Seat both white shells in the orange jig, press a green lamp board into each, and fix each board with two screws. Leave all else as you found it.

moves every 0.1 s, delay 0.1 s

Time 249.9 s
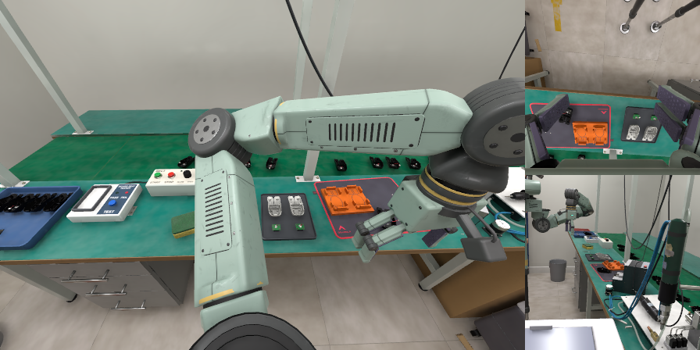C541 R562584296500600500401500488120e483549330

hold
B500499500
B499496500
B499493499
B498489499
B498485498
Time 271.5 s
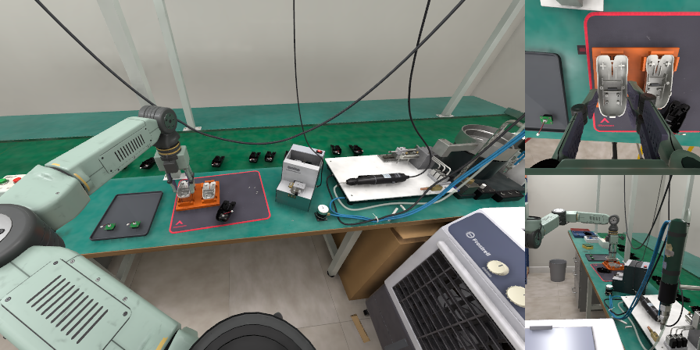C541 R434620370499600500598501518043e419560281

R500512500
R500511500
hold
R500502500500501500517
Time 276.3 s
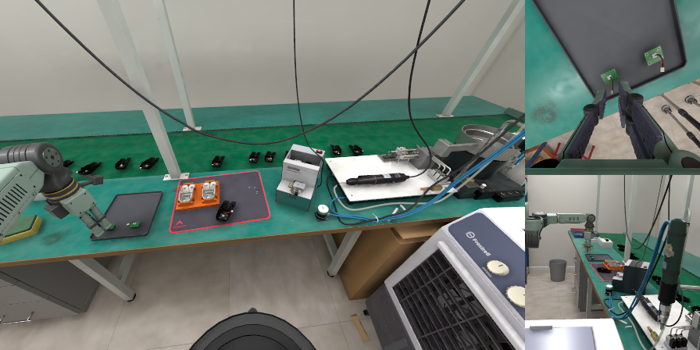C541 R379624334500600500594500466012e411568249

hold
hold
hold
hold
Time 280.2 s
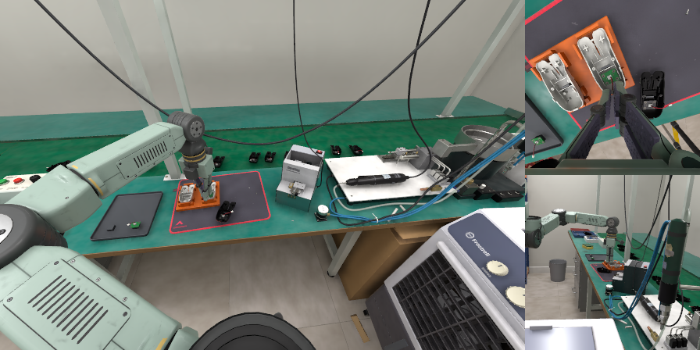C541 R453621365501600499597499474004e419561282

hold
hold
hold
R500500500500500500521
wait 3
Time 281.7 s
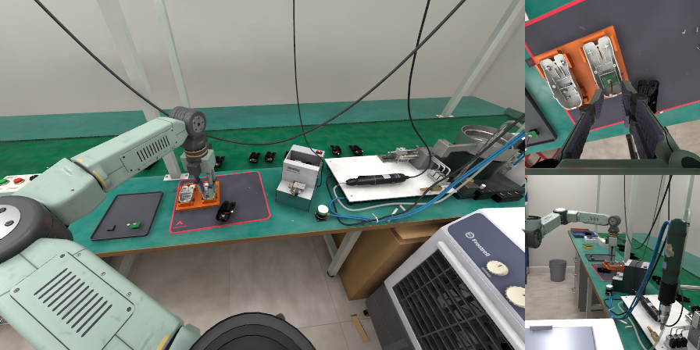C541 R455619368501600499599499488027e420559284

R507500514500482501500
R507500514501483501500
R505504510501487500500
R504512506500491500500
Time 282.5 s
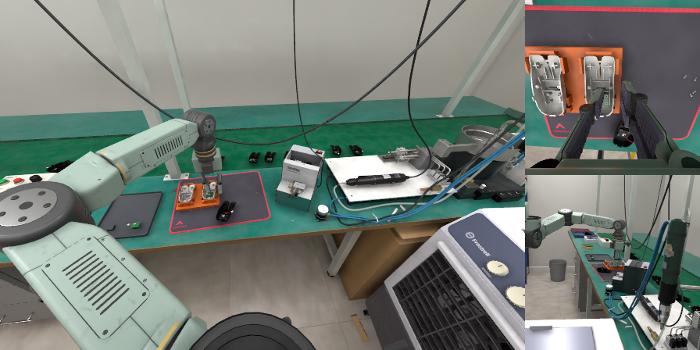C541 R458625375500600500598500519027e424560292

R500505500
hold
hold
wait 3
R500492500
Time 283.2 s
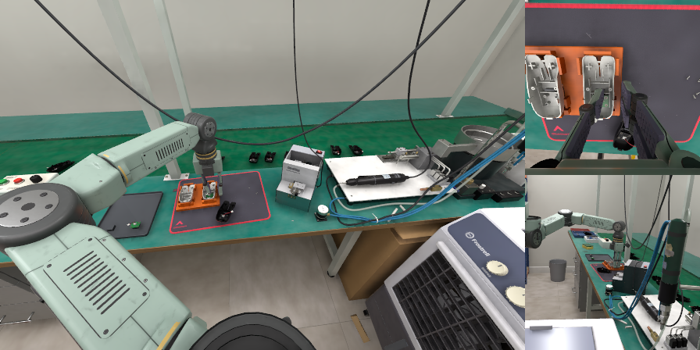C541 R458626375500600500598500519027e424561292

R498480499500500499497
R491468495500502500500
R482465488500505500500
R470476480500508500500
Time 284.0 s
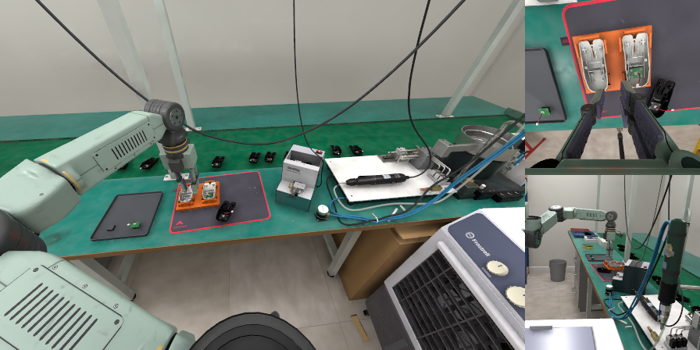C541 R437613361500600501600500500024e417556273

R454500471499512500500
R454500470500512500500
R455500470500512500500
R455500471500512500500
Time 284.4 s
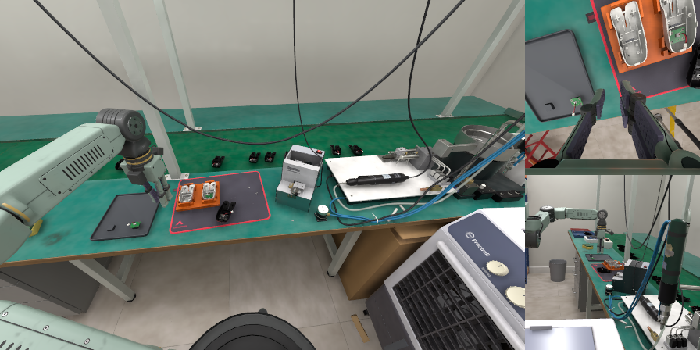C541 R418613349500600501599500483024e413558259

R456500472499511500500
R459500474499510500500
R466502478500509501500
R477506485500506501500
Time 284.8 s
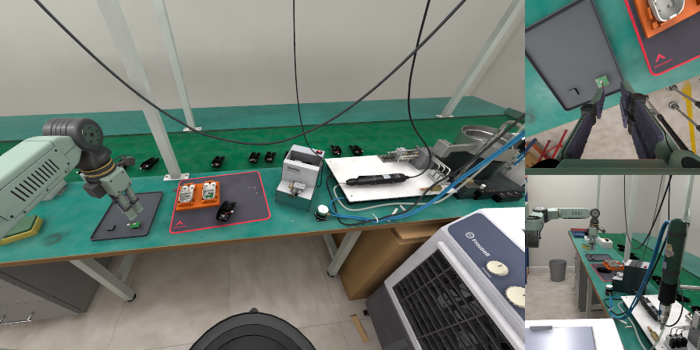C541 R403613339501600500595499470024e412560251

R488510492500503500500
R496508498
R499504499
R500500500
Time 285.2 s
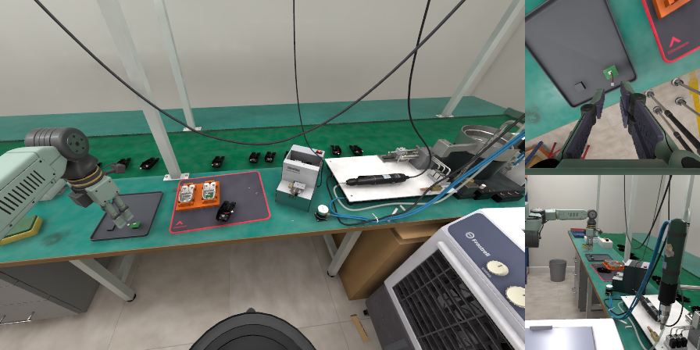C541 R398616336500600500594500466024e411562247

hold
hold
R500507500500500500496
R501514500
R501518501
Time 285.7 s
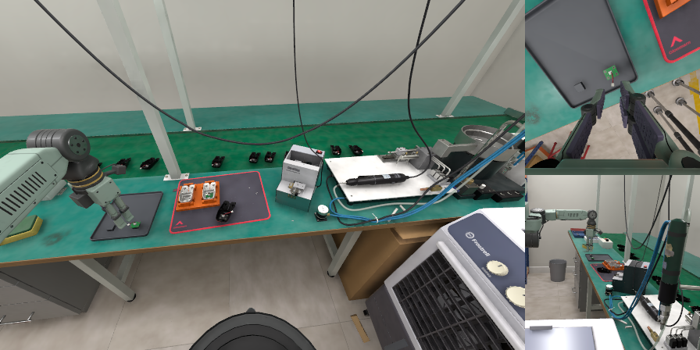C541 R398619336500600500594500466020e411563247

R500515501
R500512500
R500509500
R500506500
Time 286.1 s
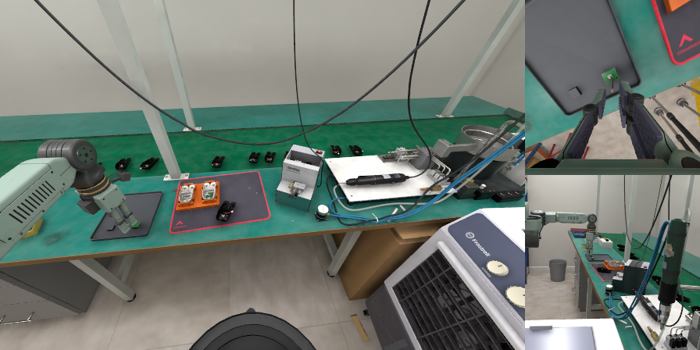C541 R398624336500600500594500466020e411565247

hold
hold
R500499500500500500480
hold
R500500500
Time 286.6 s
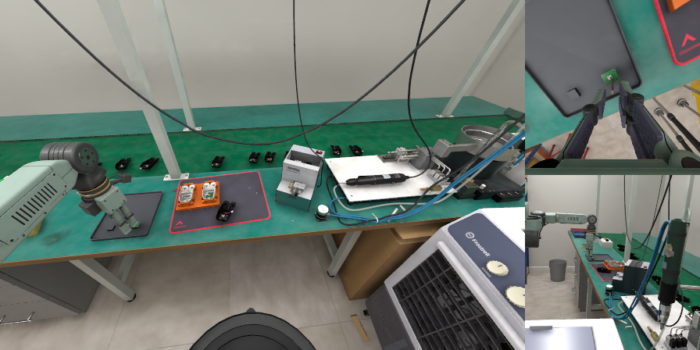C541 R398625336500600500594500466020e411566247

hold
hold
hold
hold
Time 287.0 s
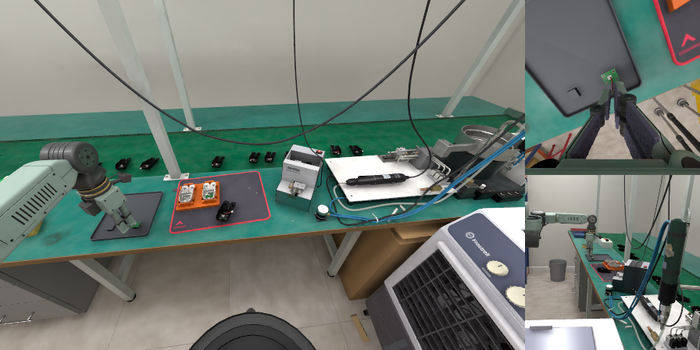C541 R398624336500600500594500466005e411566247

hold
hold
hold
R500488500
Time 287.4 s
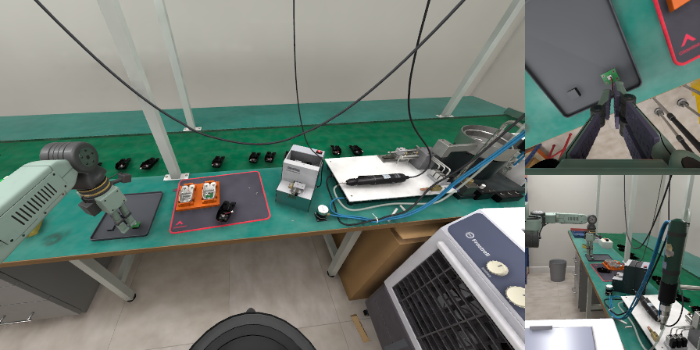C541 R398624336500600500594500466004e411566247

R502476501
R512468509
R525471518500499501500e503487518
R537482527499498500500
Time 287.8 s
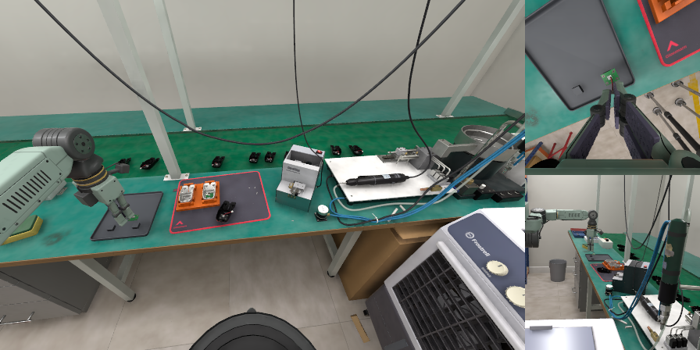C541 R403614340500600500594500467004e412561250

R544493532499497500500
R547499534500497500500
R548500534501497500500
R544500530
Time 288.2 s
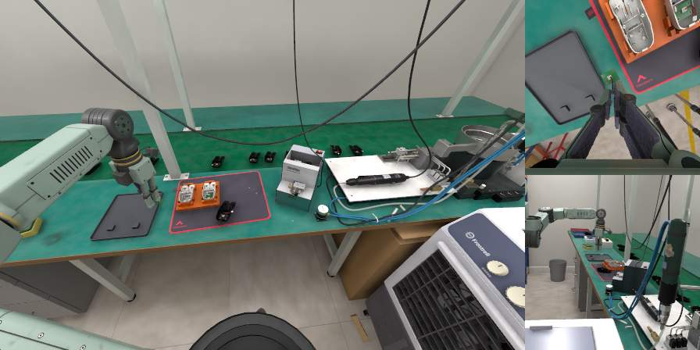C541 R419612351500600500595500470004e413559260

R538502527500498499500
R525506518
R514510510
R505508503501500500500
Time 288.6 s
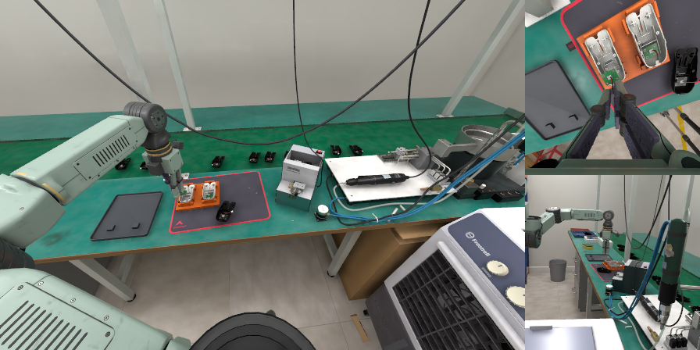C541 R433614361500600499596500472004e416559273

hold
hold
hold
hold
R500506501
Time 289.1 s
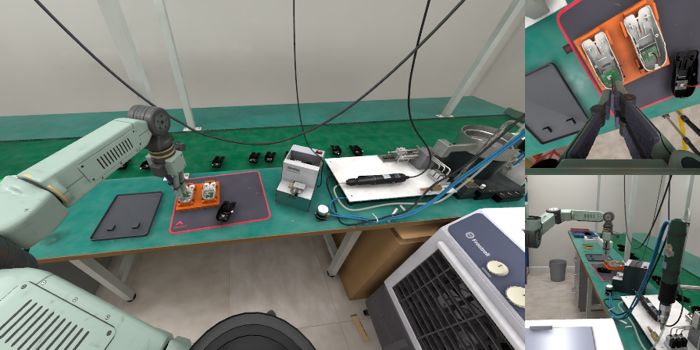C541 R434615361500600500596500472004e416559273

R500512501
R500514501
R499511500
R500507500
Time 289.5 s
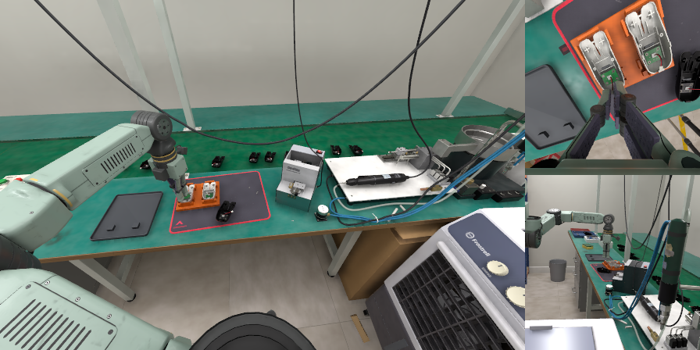C541 R433620362500600500596500472004e415562273

R500505500
hold
hold
hold
hold
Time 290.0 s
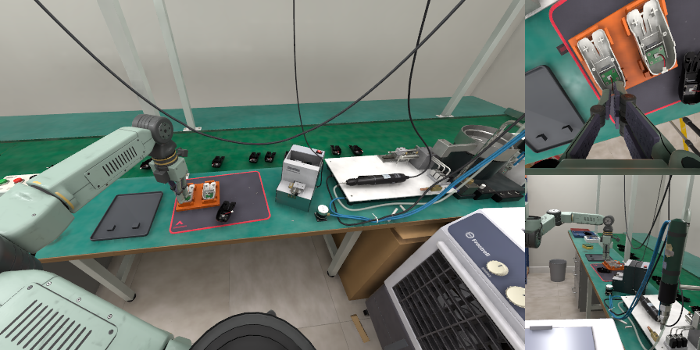C541 R433621362500600500596500472004e415562273

hold
R500500500499500500521
hold
hold
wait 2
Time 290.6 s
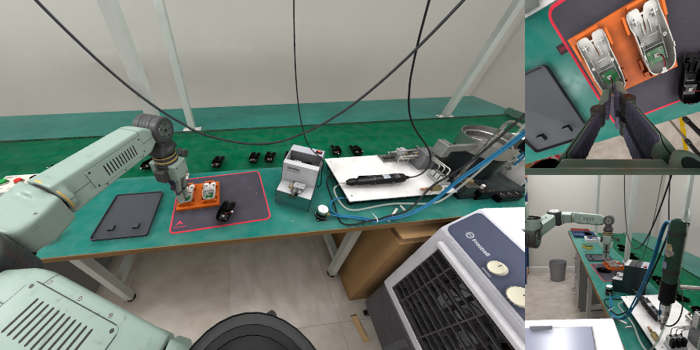C541 R433621362500600499596500472004e415562274

hold
hold
hold
hold
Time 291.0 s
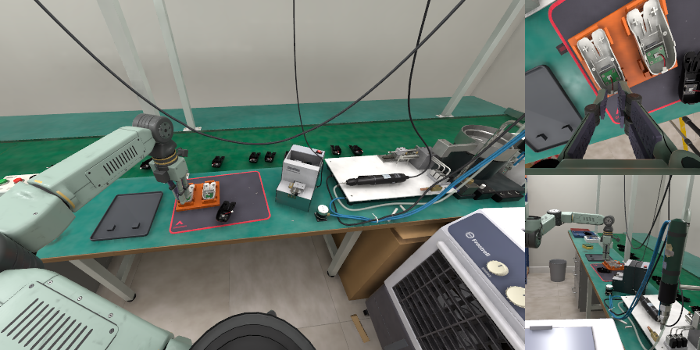C541 R433621362500600499596500472025e415562274

hold
R500498501500498500500
R501493503500496500500
R503491507500492500500
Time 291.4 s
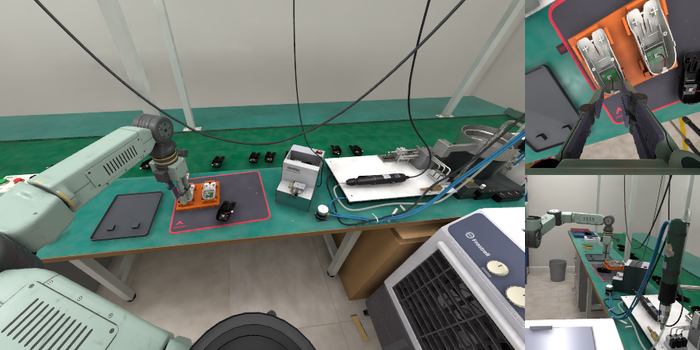C541 R433621362500600499596500473027e416562274

R505495510500487500500
R507499513500483500500
R507501515500481500500
R507500515501481500500
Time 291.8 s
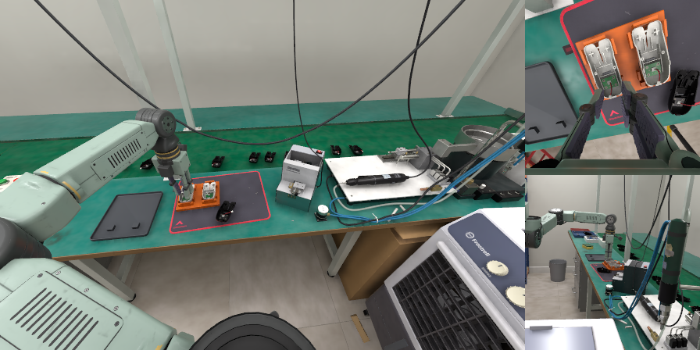C541 R436618366500600499600500493027e418560279

R506500514501482500500
R505504510500486500500
R503513506500491501500
R502518502500495501500
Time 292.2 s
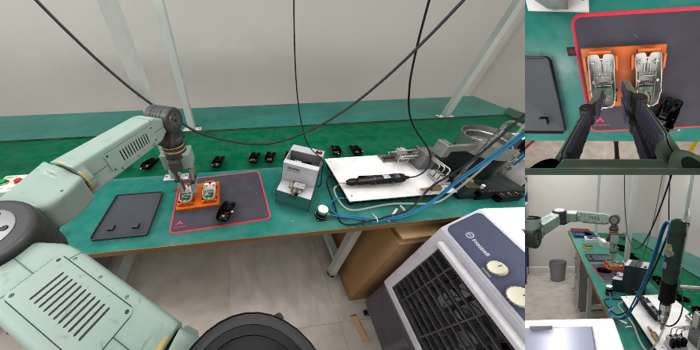C541 R438619371501600500599499514027e419560283

R501516500
R500512500
R499509500
R500506500
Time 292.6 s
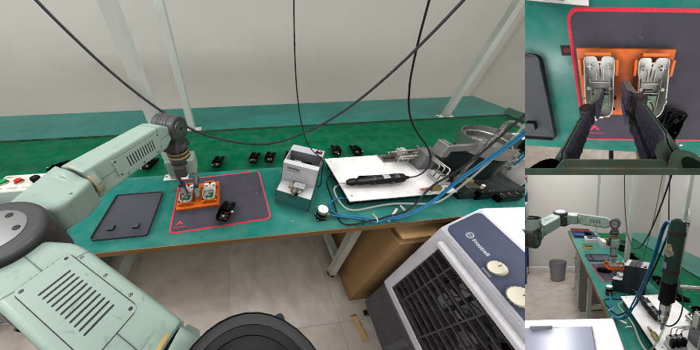C541 R438626372500600500598500519027e419562284

hold
hold
hold
hold
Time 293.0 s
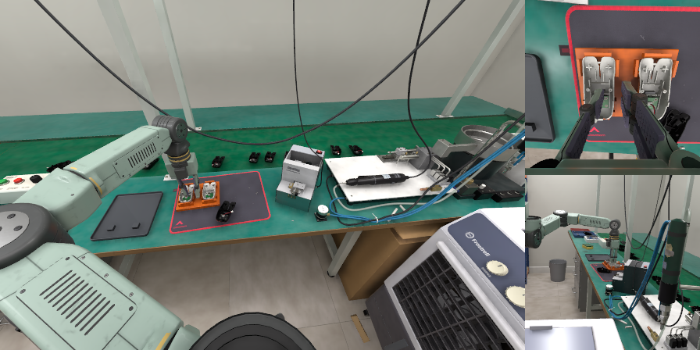C541 R438626372499600500598501519027e419563284

hold
R500500500
R500494500e499494498
R500485500e499486498
R500477499e499480499
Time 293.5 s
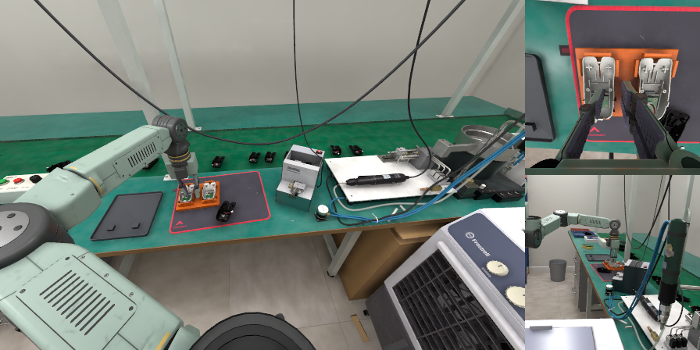C541 R438626372500600500598501519027e419562284

R500480499e499480499
R500487500e499486498
Re500494500
hold
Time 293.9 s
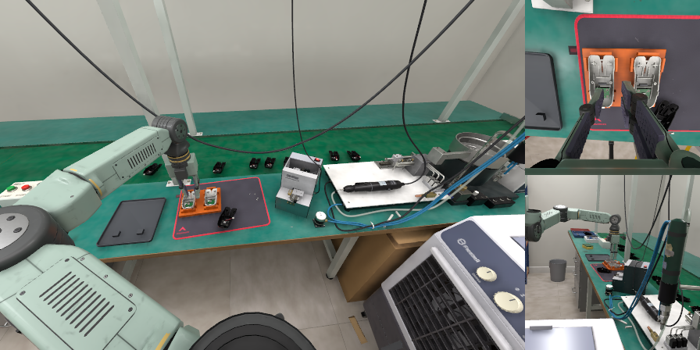C541 R438627372500600500598500519027e419563284

hold
hold
R500487500
R502475500500501500535
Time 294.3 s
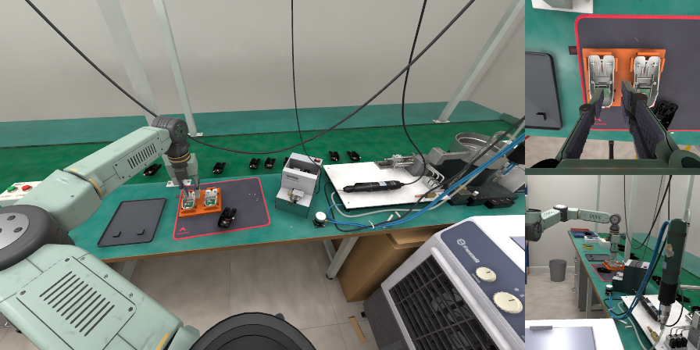C541 R438626372500600500598500519027e419563284

R513466496500504500500
R527466493500507500500
R541475489500511500500
R551485486500514499500
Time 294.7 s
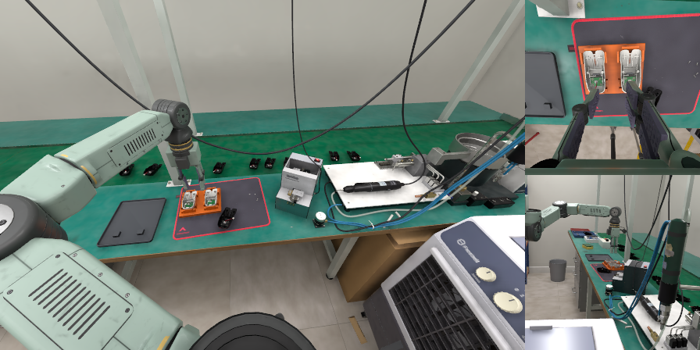C541 R448612369500600500600500509050e421556283

R555491484500515499500
R556491485499515500500
R556491485499515500500
R557491485500515499500
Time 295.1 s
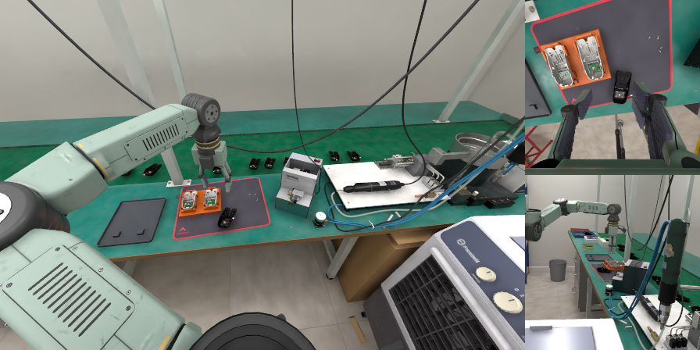C541 R468609364499600500600501491062e422553285

R555492484500515499500
R556492484499515499500
R557491485499515500500
R557491486500515500500
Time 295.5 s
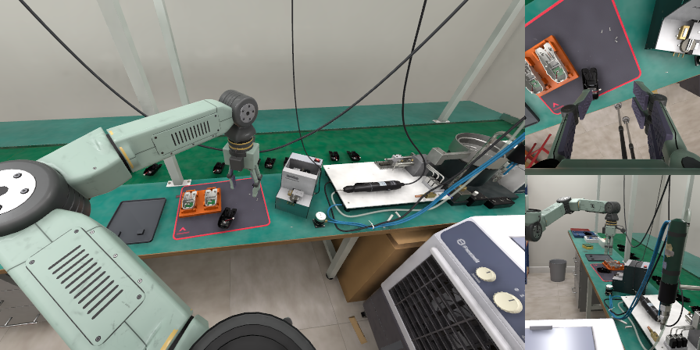C541 R491606357500600500595500470062e427550291

R556493488500515499500
R556495490500516499500
R557496493500517499500
R559497496500518499500
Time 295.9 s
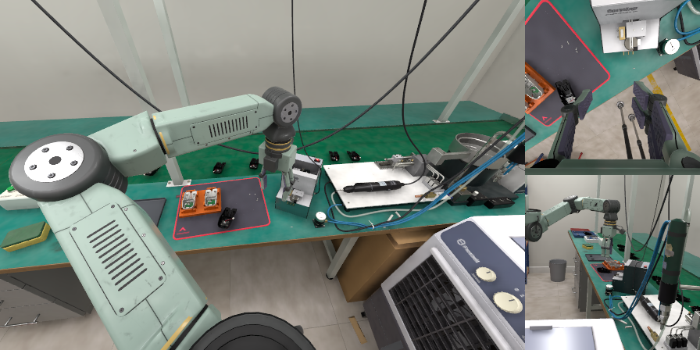C541 R517603352500600500584500446062e440546306

R559500500499518499500
R559502504500519500500
R559503506500519500500
R559503507500519499500
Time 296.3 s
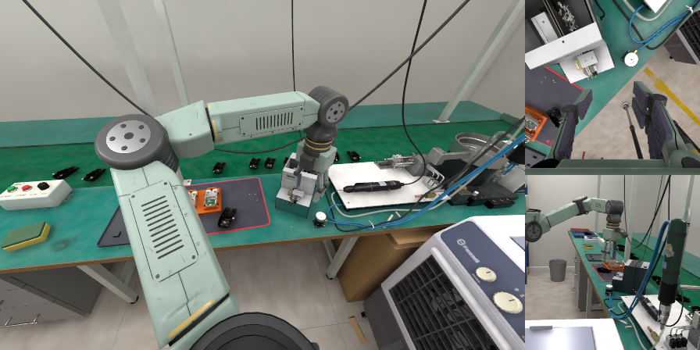C541 R539603353500600500570500428062e453546316

R557505509500519499500
R557506512501519499500
R555508517501518499500
R554509522501518499500
